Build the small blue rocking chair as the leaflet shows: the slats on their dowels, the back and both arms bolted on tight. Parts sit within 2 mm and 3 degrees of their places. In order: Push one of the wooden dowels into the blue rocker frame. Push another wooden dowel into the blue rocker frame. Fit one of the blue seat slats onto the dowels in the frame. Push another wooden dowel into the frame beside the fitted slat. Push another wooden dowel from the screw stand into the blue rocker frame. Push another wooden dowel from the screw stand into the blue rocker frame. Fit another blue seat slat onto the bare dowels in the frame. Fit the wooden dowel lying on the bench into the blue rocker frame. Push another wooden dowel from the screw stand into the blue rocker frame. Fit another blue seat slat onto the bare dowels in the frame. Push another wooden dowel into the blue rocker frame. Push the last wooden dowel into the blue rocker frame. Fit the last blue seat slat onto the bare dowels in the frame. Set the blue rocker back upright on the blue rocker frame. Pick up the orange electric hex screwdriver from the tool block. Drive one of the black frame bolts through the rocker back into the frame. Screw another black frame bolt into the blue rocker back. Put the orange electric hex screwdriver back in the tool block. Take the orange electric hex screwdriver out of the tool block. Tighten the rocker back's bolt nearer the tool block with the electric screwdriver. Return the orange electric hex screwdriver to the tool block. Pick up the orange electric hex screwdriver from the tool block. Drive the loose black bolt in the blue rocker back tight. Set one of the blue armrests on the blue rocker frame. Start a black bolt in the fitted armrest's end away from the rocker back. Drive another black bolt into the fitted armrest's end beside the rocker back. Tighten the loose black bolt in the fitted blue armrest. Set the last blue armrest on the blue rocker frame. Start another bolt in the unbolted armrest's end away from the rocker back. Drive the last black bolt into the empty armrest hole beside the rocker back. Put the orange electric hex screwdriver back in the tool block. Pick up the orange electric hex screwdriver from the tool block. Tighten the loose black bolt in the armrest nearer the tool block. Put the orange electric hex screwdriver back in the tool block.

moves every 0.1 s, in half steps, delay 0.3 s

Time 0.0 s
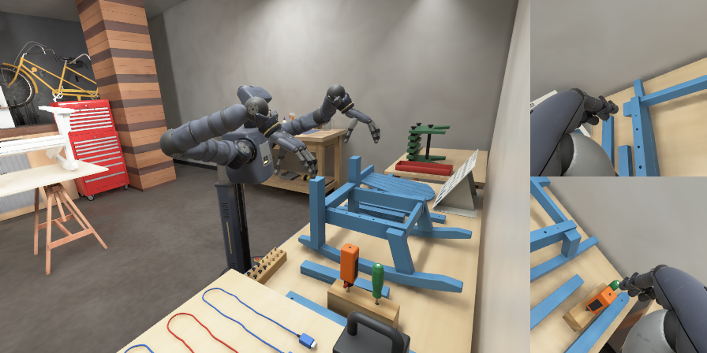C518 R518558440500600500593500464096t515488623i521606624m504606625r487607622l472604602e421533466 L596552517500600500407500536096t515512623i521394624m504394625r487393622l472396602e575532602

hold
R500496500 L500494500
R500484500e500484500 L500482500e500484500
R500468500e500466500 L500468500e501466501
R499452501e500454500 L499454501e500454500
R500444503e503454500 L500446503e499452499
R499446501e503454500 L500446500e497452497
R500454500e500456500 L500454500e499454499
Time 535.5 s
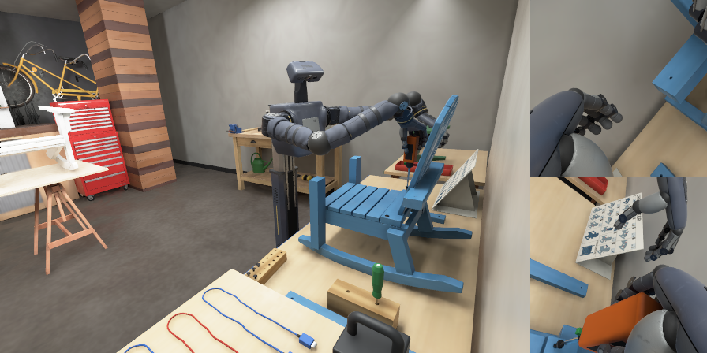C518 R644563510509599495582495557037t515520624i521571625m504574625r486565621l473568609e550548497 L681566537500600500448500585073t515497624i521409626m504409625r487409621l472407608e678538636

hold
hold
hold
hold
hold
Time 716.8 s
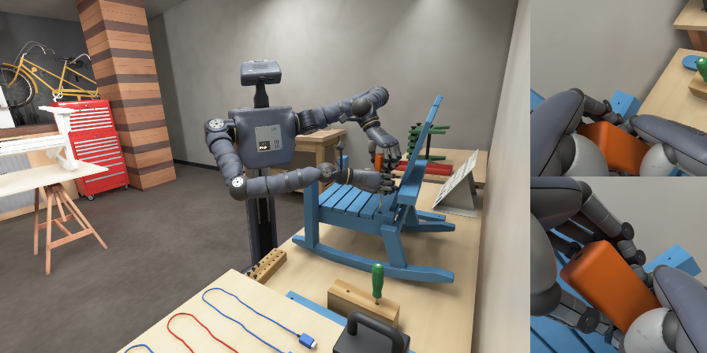C518 R603577467586524546547500412000t521543620i523559619m503557626r487582621l472583609e471580475 L593566462501600500460501592036t504478623i523431625m506423626r487427622l473431609e626511553

R492500494500488500500 L504504501500482500500e493488490
R492500497499484501500 L504504499500480500500
R490500493500486500500 L504504499501482499500
R492500492500492500500 L506504500501486499500
R493500490 Lt509471492
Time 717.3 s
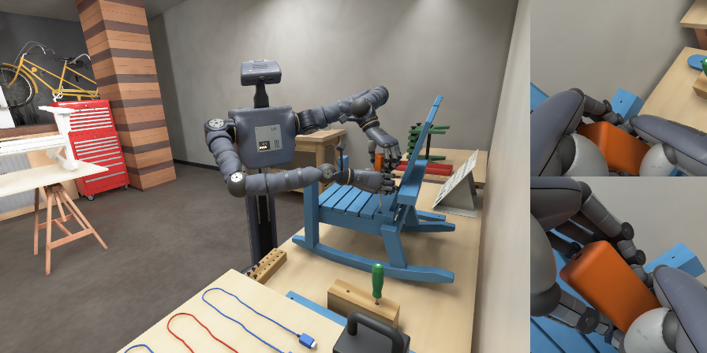C518 R603577468582524552554500416000t521543619i523559619m503557626r487582621l472583609e470572470 L593566462501600500453501588036t504479623i523431625m506424626r487427622l473431609e625510552

hold
hold
R493498493500506500500 L503502503501504499500t508471492
R494498492500512500500 L503502503501508499500
R494498492500516500500 L503502503501510499500
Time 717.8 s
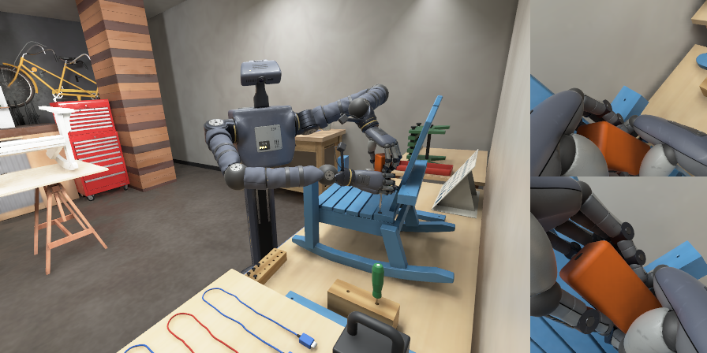C518 R602577468580524555557500418000t521543620i523559619m503557626r487582621l472583609e470567467 L593566461501600500449501586036t504479623i523431625m506424626r487427622l473431609e624509550

R493498490500516500500 L504502504501510499500
L504502504500506500500
Lt507471492
hold
R490498490500502500500 L503502503501498499500
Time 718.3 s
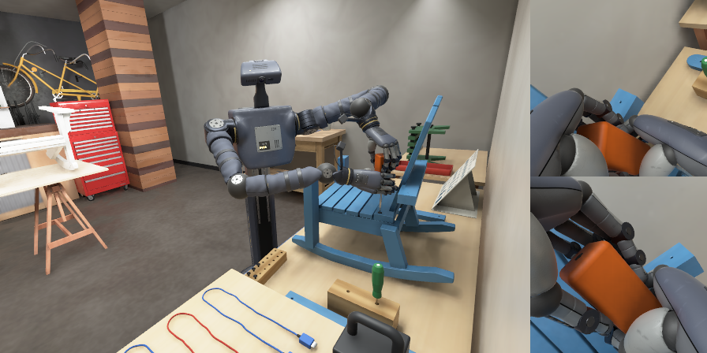C518 R603577467585524547549500413000t521543620i523559619m503557626r487582621l472583609e471578474 L593566462501600499457501591036t503478623i523431625m506424626r487427622l473431609e626510553

hold
R492498492 Lt506472492
Rt501519492i499490497m501493498 L504502501
Rt500506497i500496499m500498499
Rt500499500i500501500m500501500r500501500l500501500
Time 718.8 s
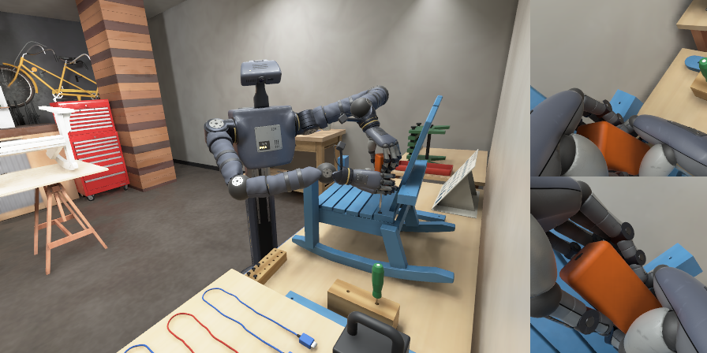C518 R603577467585524547548500412000t521543620i523559619m503557626r487582621l472583609e471579474 L593566462501600499458501591036t503478623i523431625m506423626r486427622l473431609e626511553

Rt500498500i500502500m500502499r500503500l500503500
Rt500498500i500503500m500503499r500504500l500503500
Rt500498500i500503501m500504500r500505500l501502500
Rt496483503i500518504m500518499r500511500l500510498
Rt494467503i499529504m500526498r500516500l500515495
Rt493463502i499533502m501520499r500515500l500512496
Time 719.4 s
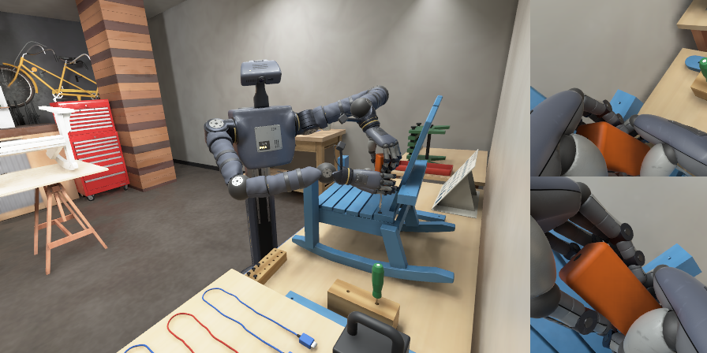C518 R603577467585524547548500412010t522538620i523563620m503561626r487585621l472586609e471579474 L593566462501600499458501591036t501478622i523432625m506423626r486426622l473431609e626511553

Rt496478501i498516501m501512500r500511500l500504498
Rt499496501i498502501r500503500l500499501 Lt512473494i498510497r502506499
Rt500505500l500496502
Rl500495502
Rl500495502 Lt514473494
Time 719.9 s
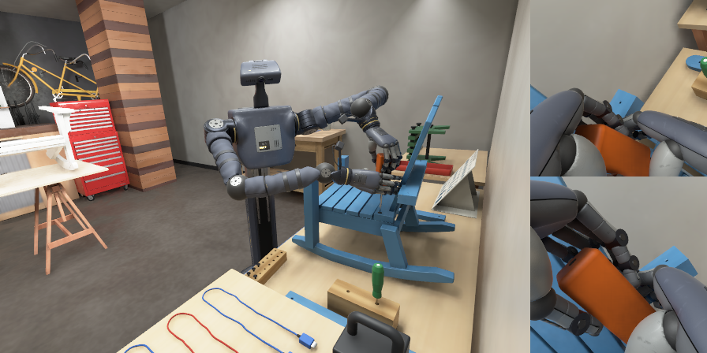C518 R601577467585524546548500412072t515502624i522591625m504586625r487601622l472599605e470579474 L593566462502600499458502591035t498478622i522433625m506424626r486425622l473431609e626511553

Rl500495502
Rr500502499l500495502
Ri500503499
hold
Lt515473494
Rr500503500
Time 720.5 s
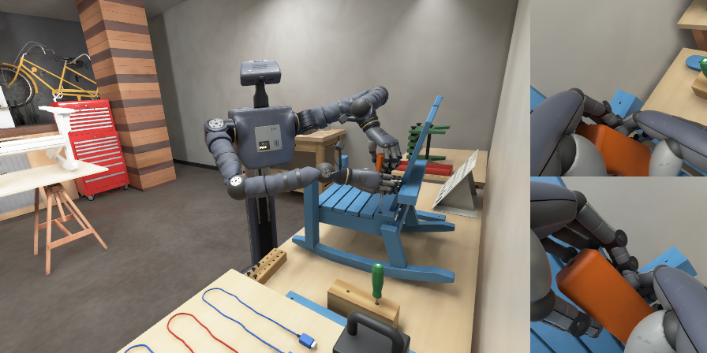C518 R602577466585524546548500412066t515507624i521590626m504587625r487600622l472590609e470579474 L593566462502600499458501591035t498479622i522433625m506424626r486425622l473431609e626511553

hold
hold
R483494489i500503500r500503499 Lt516472494
R465490479
R453486473i500499500r500499500
